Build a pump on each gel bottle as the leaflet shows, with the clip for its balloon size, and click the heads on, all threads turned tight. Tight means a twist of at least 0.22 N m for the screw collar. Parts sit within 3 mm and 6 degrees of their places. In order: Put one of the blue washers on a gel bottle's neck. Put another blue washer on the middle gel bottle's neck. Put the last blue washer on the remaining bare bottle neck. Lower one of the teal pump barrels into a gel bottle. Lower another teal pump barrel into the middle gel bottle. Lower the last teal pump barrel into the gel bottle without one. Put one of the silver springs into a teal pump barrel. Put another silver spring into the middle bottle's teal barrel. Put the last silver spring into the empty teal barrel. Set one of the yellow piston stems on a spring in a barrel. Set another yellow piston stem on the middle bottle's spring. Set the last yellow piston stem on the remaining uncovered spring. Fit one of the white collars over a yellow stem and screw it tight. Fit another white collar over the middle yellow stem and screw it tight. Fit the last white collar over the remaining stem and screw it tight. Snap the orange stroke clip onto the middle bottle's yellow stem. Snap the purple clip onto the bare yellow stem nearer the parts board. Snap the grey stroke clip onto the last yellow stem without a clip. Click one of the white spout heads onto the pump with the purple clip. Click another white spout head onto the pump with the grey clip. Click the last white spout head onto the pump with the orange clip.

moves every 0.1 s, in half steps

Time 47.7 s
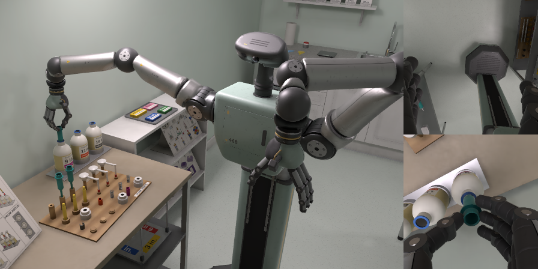C526 R350674616497600494428493431017t500483644i523515646m500518646r477515646e430594606 L552628440500600500418500557126t500576645i523426647m500426647r477426647e625556465

R504532500
R504538500
R506540501
R504534500
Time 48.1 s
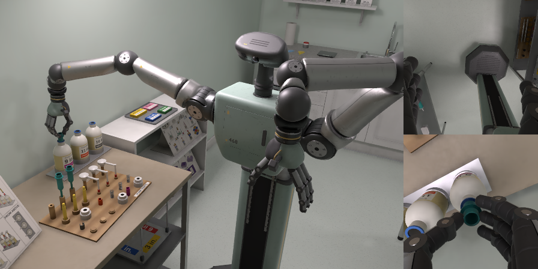C526 R350683616497600494428493430017t500483644i523515646m500518646r477515646e430598609 L552628440500600500418500557126t500576645i523426647m500426647r477426647e625556465

R504524500
R505516499
hold
R504500500
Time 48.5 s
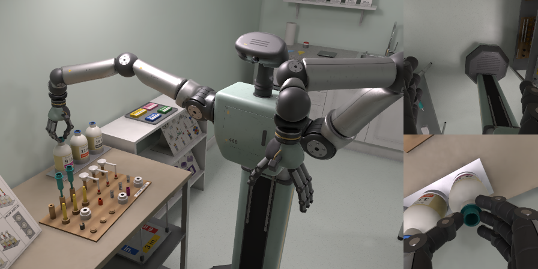C526 R350687615496600494428493431017t500483644i523515646m500518646r477515646e430600610 L552628440500600500418500557126t500576645i523426647m500426647r477426647e625556465

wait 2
Rt500502500m500497499
Rt500499500m500499500
Ri500501500m500501500r500501500
Rt500499500
Rt500499500i500502500m500501500r500502500
Rt500498500i500502500m500501500r500502500
Rt500494500i500506500m500505500r500506500
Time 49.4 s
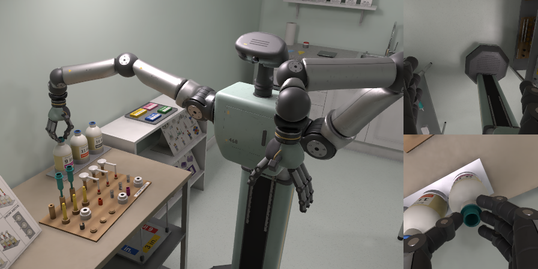C526 R350687615497600494428493431021t500481644i523516646m500520647r477517646e430600610 L552628440500600500418500557126t500576645i523426647m500426647r477426647e625556465

Rt500494500i500506500r500506500
Ri500506501m500503500r500506501
Rt500497501
R504490500503500499500
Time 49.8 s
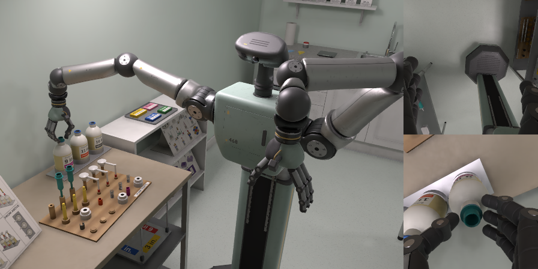C526 R350687615497600494428493431030t500475644i523523646m500524647r477523646e430600610 L552628440500600500418500557126t500576645i523426647m500426647r477426647e625556465

R504480500505500499500
R506468494505500499500
R510460483
R519462460t500498500i500503500m500502500r500503500
